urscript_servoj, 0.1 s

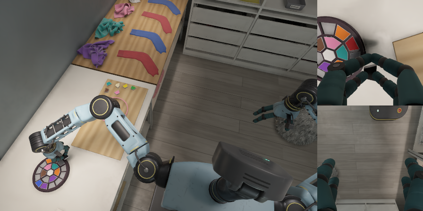R joints 105 52 -72 107 -71 115 150, 412 -212 1091, 0 0 -100, 0 100 0, 112, tips 19 -66 131, 19 66 131, -19 66 131, -19 -66 131. L joints 113 48 94 89 -101 -67 27, 55 710 861, 4 10 -99, 95 -32 0, 0, tips 19 7 129, 19 -3 128, -19 -11 131, -19 12 130. Torso joints 630. Base. Camera -54 178 1791, 49 12 -86, 28 -96 2
servoj([1.8281, 0.9070, -1.2593, 1.8594, -1.2453, 2.0065, 2.6211]) # right
rq_move(0) # right
set_thumb([0.019, -0.066, 0.131]) # right
set_index([0.019, 0.066, 0.131]) # right
set_middle([-0.019, 0.066, 0.131]) # right
set_ring([-0.019, -0.066, 0.131]) # right
servoj([1.9678, 0.8359, 1.6455, 1.5458, -1.7584, -1.1710, 0.4629]) # left
rq_move(255) # left
set_thumb([0.019, 0.007, 0.129]) # left
set_index([0.019, -0.003, 0.128]) # left
set_middle([-0.019, -0.011, 0.131]) # left
set_ring([-0.019, 0.012, 0.130]) # left
set_torso([0.630])
set_base([0.000, 0.000, 0.0000])

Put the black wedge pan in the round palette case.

servoj([2.0092, 0.9201, 1.6188, 1.5228, -1.7551, -1.1908, 0.0281]) # left
set_thumb([0.019, -0.008, 0.120]) # left
set_index([0.019, 0.020, 0.111]) # left
set_middle([-0.019, 0.020, 0.111]) # left
set_ring([-0.019, -0.020, 0.111]) # left
set_base([0.000, 0.000, -0.0001])
